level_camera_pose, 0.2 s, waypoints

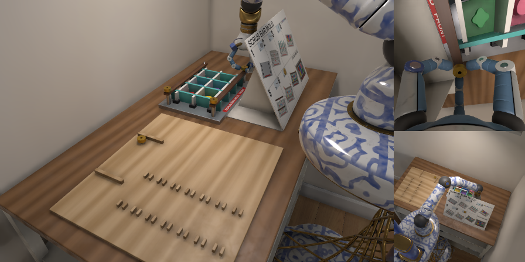R 180 452 1031, -1 100 0, -32 0 95, 29, tips 0 -23 133, 20 11 133, -20 11 133. Base. Camera 522, -1 59 81, 100 2 0
R545613508499600500468500595029t500500500i500500500m500500500 B500500500

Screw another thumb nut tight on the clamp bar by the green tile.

R545613508499600500434500575026t500503500i497499500m503499500
